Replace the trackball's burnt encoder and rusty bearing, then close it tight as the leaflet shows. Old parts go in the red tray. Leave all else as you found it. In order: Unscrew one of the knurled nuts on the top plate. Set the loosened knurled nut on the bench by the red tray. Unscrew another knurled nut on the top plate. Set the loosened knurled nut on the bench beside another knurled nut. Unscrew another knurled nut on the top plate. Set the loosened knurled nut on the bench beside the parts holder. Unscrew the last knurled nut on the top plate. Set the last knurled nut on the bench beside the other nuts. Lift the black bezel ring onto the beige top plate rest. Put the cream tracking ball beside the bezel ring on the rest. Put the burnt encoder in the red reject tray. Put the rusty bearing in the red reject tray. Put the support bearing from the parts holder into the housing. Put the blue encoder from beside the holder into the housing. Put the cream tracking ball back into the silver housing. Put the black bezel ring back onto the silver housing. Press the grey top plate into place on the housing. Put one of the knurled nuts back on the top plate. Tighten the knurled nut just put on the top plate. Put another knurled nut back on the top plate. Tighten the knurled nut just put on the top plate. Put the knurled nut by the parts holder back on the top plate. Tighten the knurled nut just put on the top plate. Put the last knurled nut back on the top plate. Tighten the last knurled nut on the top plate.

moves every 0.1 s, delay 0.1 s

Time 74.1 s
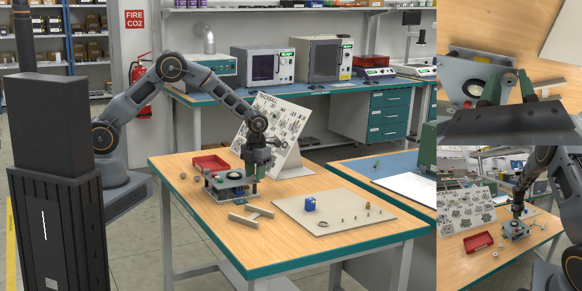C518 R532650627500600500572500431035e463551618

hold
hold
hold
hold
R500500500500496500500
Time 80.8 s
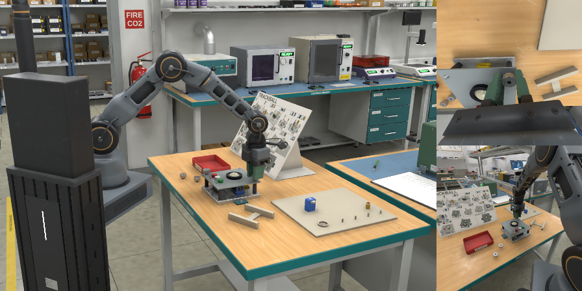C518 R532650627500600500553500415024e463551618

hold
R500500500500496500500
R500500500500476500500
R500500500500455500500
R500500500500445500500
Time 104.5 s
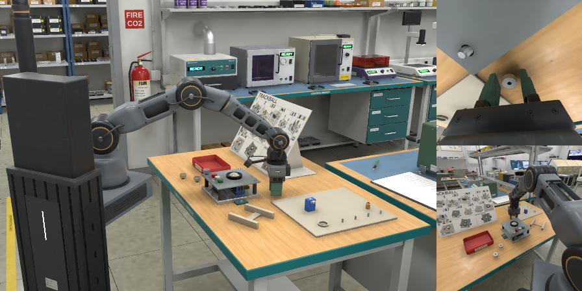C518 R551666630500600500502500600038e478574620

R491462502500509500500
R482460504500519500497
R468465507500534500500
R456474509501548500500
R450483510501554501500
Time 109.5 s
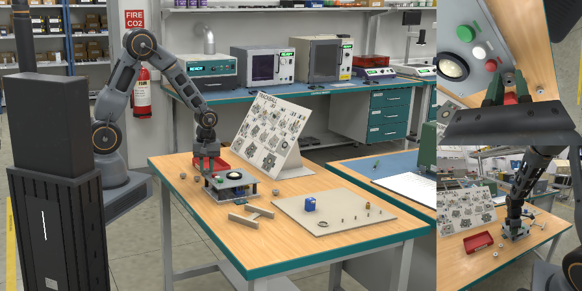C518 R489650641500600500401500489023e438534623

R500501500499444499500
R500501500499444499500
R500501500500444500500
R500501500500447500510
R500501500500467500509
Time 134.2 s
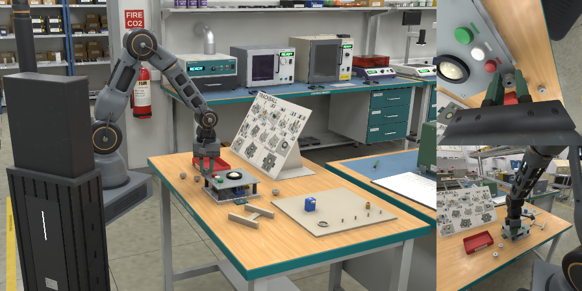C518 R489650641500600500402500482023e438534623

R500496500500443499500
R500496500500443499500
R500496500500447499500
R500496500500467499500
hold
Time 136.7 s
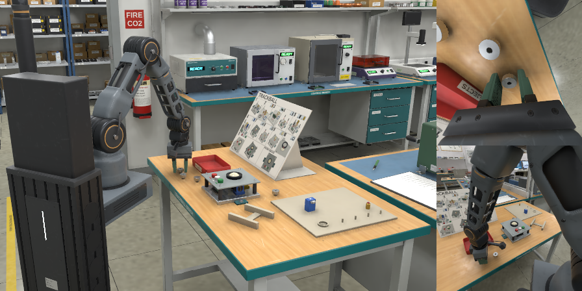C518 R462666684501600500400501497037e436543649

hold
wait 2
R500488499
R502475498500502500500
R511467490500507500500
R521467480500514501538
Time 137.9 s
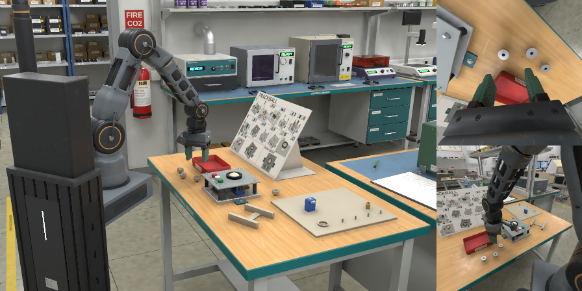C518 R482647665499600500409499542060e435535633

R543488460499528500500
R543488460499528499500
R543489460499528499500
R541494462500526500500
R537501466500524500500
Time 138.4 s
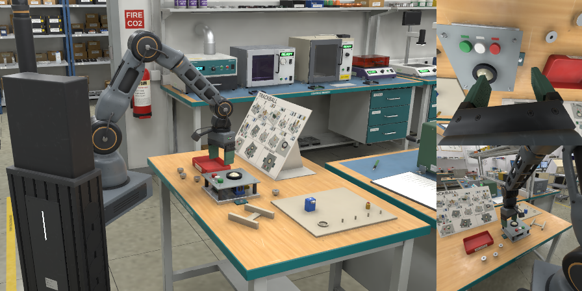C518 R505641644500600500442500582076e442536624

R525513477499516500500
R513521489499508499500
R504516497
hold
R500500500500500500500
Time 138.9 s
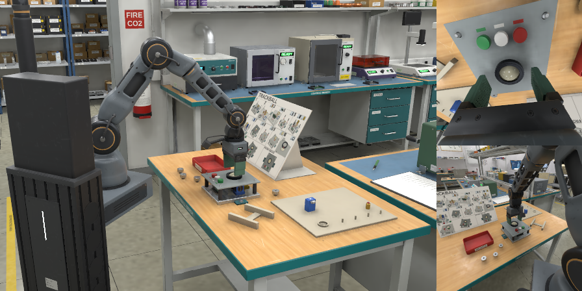C518 R514647635500600500460500592076e451542621

hold
hold
R500506501
R500512501
R500513500
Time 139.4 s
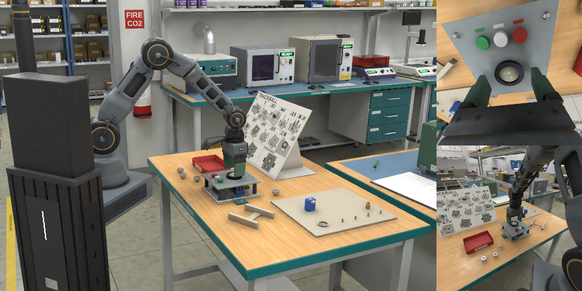C518 R514649635500600500460500592076e452542621

R500511500
R500507500
hold
hold
R500499500500500500473
hold
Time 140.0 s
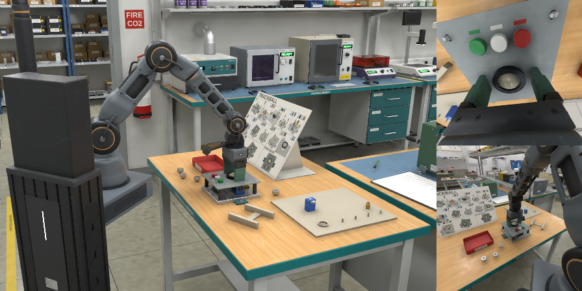C518 R514653635500600500460500592076e455544622

hold
hold
hold
hold
hold
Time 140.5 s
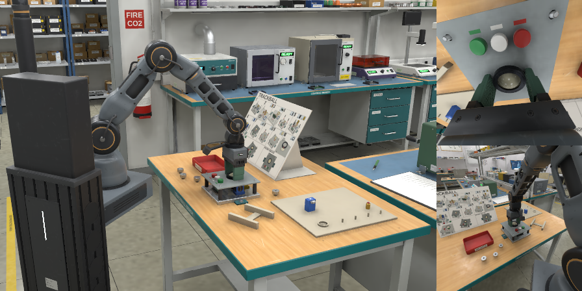C518 R514653635500600500460500592057e454544622

R500500500500500500492
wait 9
R500487500
R500475498
R504471487
R508475473
R513489460500500500500
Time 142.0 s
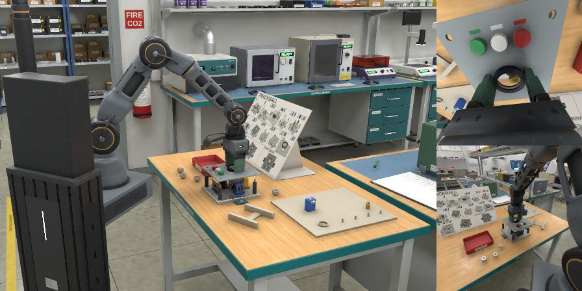C518 R516643632500600500460500592057e451541620

R514503452
R516510449
R515511448
R515510448
R516511449
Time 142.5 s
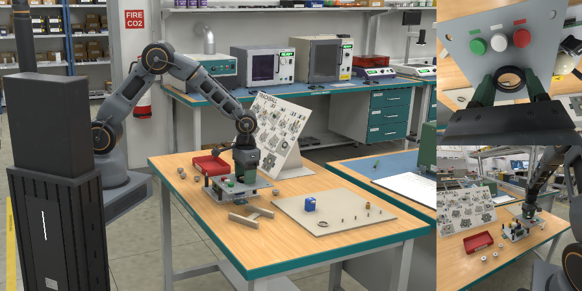C518 R524646606500600500460499592057e455544610

R514513455
R511516462
R508519474
R505521485
R502522494
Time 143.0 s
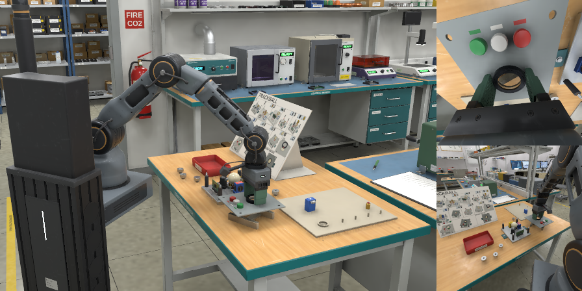C518 R530654586500600500460500592057e463552600

R500521498499500500515
R500513500
hold
R500500500
hold
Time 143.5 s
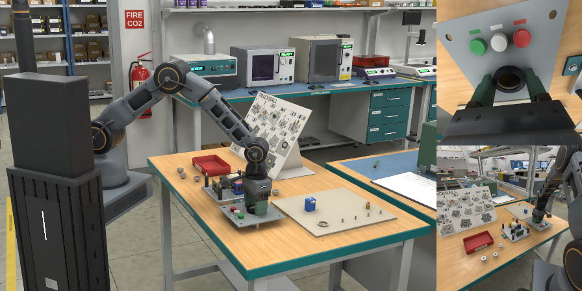C518 R530661585500600500460500592063e467556598

hold
hold
hold
R500486502
R498473506500502500500
R491471523500510500500
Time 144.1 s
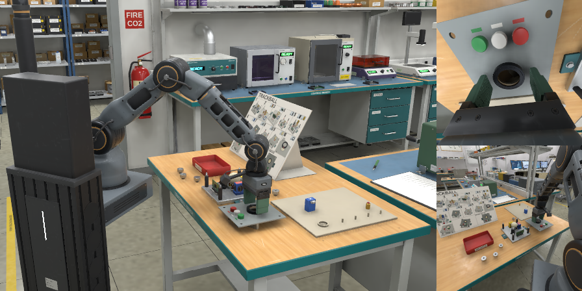C518 R530657585500600499460501592072e466555599

R485476541501518500483
R482480553501523500500
R480485557500525500500
R480488559500526500500
R479488560501526501500
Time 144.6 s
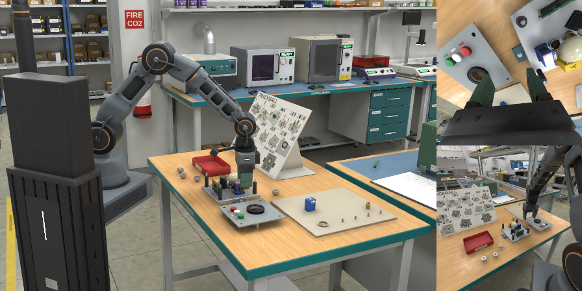C518 R522647607500600499492501600061e456544609

R479489558501525501500
R481493554501523500500
R487506538501516500500
R493517521501509501500
R498515508501504501500
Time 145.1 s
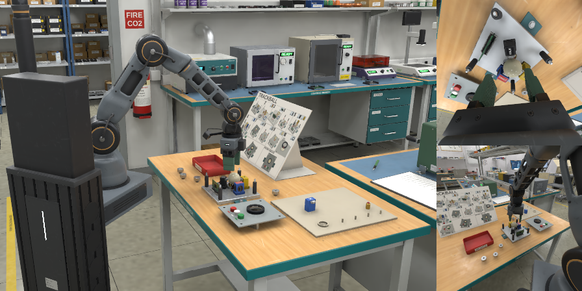C518 R512644635500600499534500594055e448539620

hold
hold
R500500500500500500500
hold
hold
R500509500
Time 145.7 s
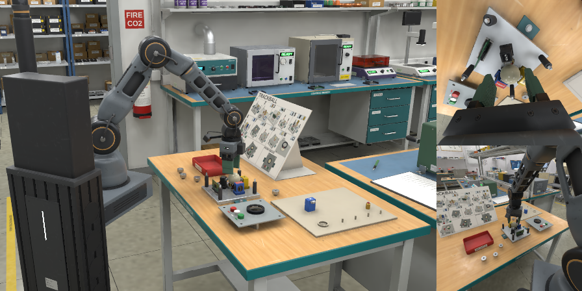C518 R512647636500600500537500593055e450541622

R500518500
R500522500
R500519500
R500511500
R500504500
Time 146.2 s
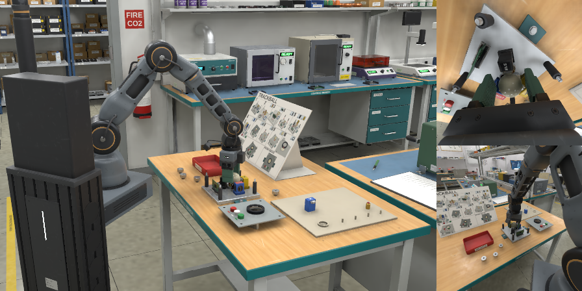C518 R512656636499600500537500593055e454544623

hold
R500500500500500500481
hold
hold
hold
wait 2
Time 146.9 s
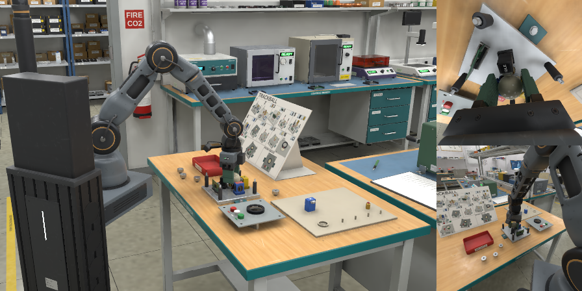C518 R512656636500600500537500593044e455545623

hold
hold
R500486500
R501474496
R506473480
R512480461
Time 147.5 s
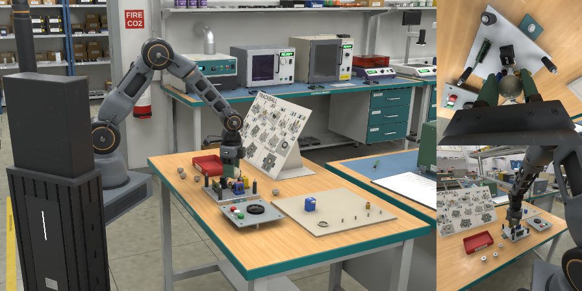C518 R512649635500600500536500593043e452542622

R516490448
R518498442
R519502440
R518502439
R517504442499500499500
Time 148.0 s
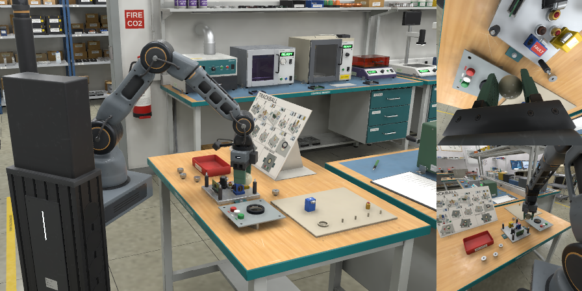C518 R521646606499600501537499593043e454543610

R516507447
R512515463
R506521481
R502516493
hold
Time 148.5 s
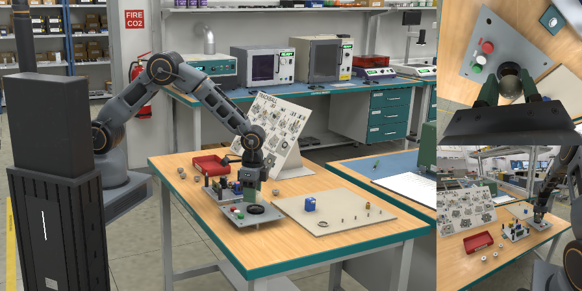C518 R527653586500600500537500593043e461550600

hold
hold
hold
hold
R500505500
R501511500
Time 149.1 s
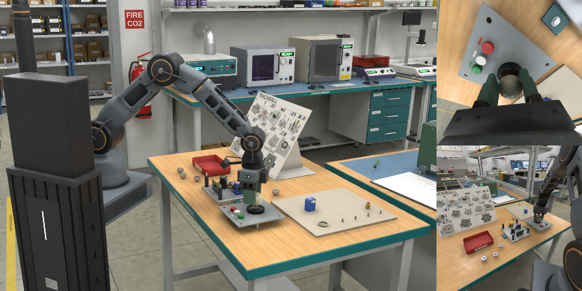C518 R527654586500600500537500593043e462551600

R501513500
R500512500500500500513
R500507500
hold
hold
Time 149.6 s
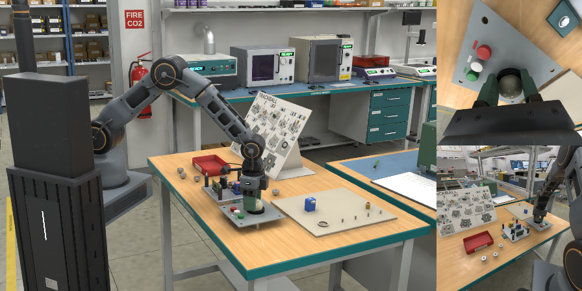C518 R527659586500600500537500593043e464553599

hold
hold
hold
hold
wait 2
R499489500
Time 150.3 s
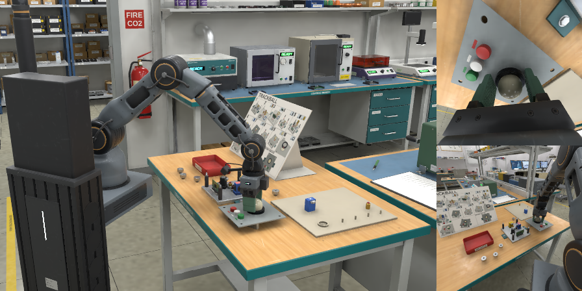C518 R528659586500600500537500593056e465554599

R499477502500501500500
R498469510500505500500
R496469520500511500488
R492479535500520500500
R489491548500527501500
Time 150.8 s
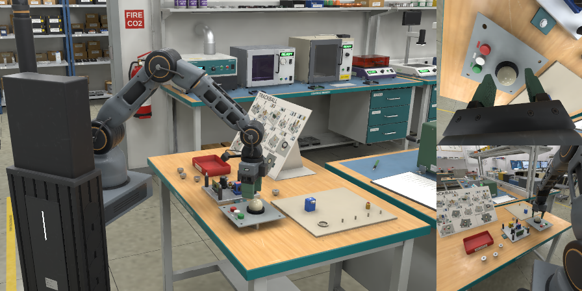C518 R527647590500600500544500590056e459547602

R489499555500529501500
R489502554501530500500
R489504550501529500500
R490506545501525500500
R493512531501517500500
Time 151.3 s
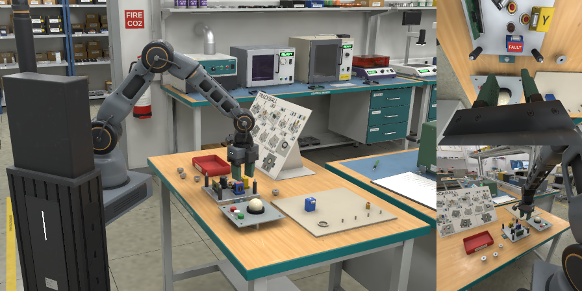C518 R520646617500600499584501555044e454543614

R496516516501509500500
R499512506
R500504502500501500500
R500500500
hold
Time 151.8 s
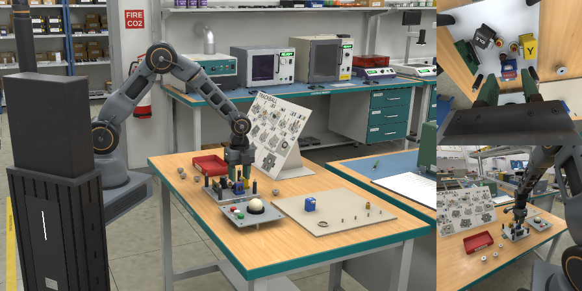C518 R518651626500600500592500540044e456544618

R500501499
R500508500
R500515500
R501518500
R500516500
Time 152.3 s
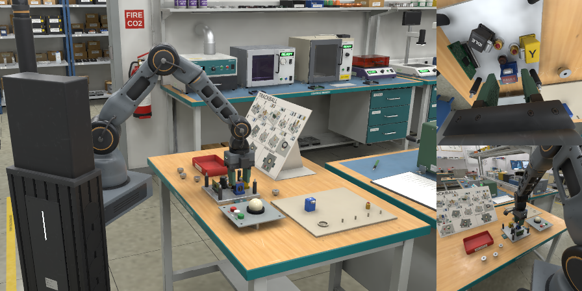C518 R518655626500600500592500540044e457546618

R500509500
R500503500
hold
R500500500500500500478
hold
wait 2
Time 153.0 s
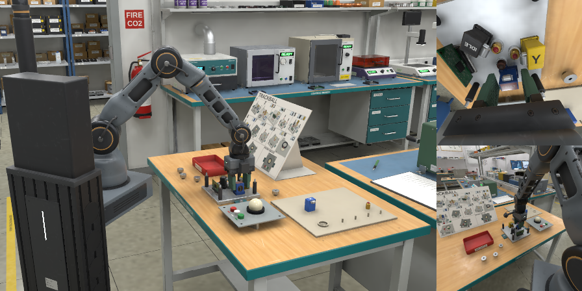C518 R518659626500600500592500540044e460548618

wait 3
R500500500500500500492
hold
hold
R500488500
R499475502500499500500
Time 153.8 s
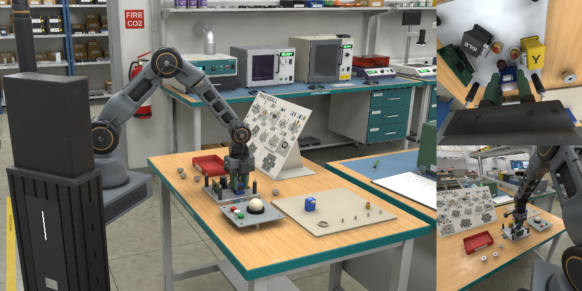C518 R518659626500600500592500540029e460548618

R497465508500494500500
R493464517500488500500
R488472532500477500500
R482485545500467500500
R480495552500462501500
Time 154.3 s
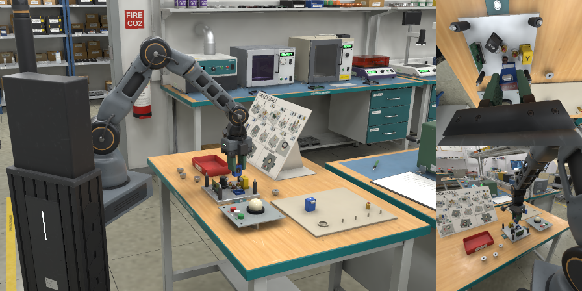C518 R515643634500600500582500557029e450540620

R480500555500460501500
R479502555500460500500
R479503555500460500500
R479503554501460500500
R480504555501460500500
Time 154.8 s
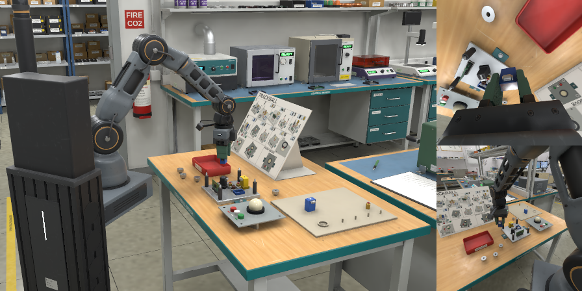C518 R504642662500600499523501597029e445540632

R481508550500464500500
R483513544500468500500
R489519528501479500500
R495522514501490500500
R499515504
